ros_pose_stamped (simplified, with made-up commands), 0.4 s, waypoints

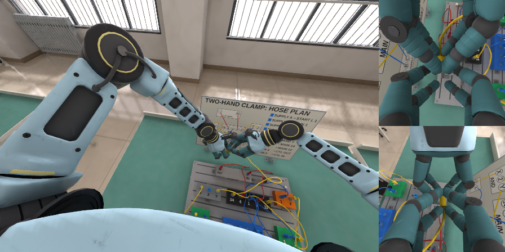R 407 -131 266, -8 69 -72, 99 11 0, 0, tips 19 -4 132, 19 7 133, -19 12 133, -19 -5 132. L 404 -97 234, 5 -51 -86, -100 -9 0, 18, tips 19 16 131, 19 -18 131, -19 -11 131, -19 13 130. Base. Camera 126 12 779, 58 11 -81, 18 -98 0
right_pose: {position: {x: 0.4067, y: -0.1306, z: 0.2657}, orientation: {x: -0.618, y: -0.692, z: -0.246, w: 0.279}}
right_gripper: {position: 0.0000}
right_thumb: {thumb_x: 0.0187, thumb_y: -0.0040, thumb_z: 0.1320}
right_index: {index_x: 0.0186, index_y: 0.0071, index_z: 0.1327}
right_middle: {middle_x: -0.0186, middle_y: 0.0117, middle_z: 0.1328}
right_ring: {ring_x: -0.0186, ring_y: -0.0055, ring_z: 0.1319}
left_pose: {position: {x: 0.4044, y: -0.0970, z: 0.2337}, orientation: {x: 0.713, y: -0.650, z: 0.194, w: 0.177}}
left_gripper: {position: 0.0182}
left_thumb: {thumb_x: 0.0185, thumb_y: 0.0162, thumb_z: 0.1309}
left_index: {index_x: 0.0186, index_y: -0.0182, index_z: 0.1310}
left_middle: {middle_x: -0.0186, middle_y: -0.0114, middle_z: 0.1306}
left_ring: {ring_x: -0.0186, ring_y: 0.0126, ring_z: 0.1304}
base: {forward: 0.0000, left: 0.0000, turn_left: 0.000}

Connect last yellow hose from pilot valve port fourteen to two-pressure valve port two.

right_pose: {position: {x: 0.4066, y: -0.1307, z: 0.2658}, orientation: {x: -0.618, y: -0.692, z: -0.246, w: 0.279}}
right_thumb: {thumb_x: 0.0187, thumb_y: 0.0076, thumb_z: 0.1268}
right_index: {index_x: 0.0186, index_y: -0.0105, index_z: 0.1241}
right_middle: {middle_x: -0.0186, middle_y: -0.0069, middle_z: 0.1247}
right_ring: {ring_x: -0.0186, ring_y: 0.0100, ring_z: 0.1244}
left_pose: {position: {x: 0.4037, y: -0.0898, z: 0.2385}, orientation: {x: 0.713, y: -0.650, z: 0.194, w: 0.177}}
left_gripper: {position: 0.0221}
left_thumb: {thumb_x: 0.0186, thumb_y: 0.0203, thumb_z: 0.1309}
left_index: {index_x: 0.0186, index_y: -0.0191, index_z: 0.1310}
left_middle: {middle_x: -0.0186, middle_y: -0.0185, middle_z: 0.1305}
left_ring: {ring_x: -0.0186, ring_y: 0.0178, ring_z: 0.1305}
base: {forward: 0.0000, left: 0.0001, turn_left: 0.000}
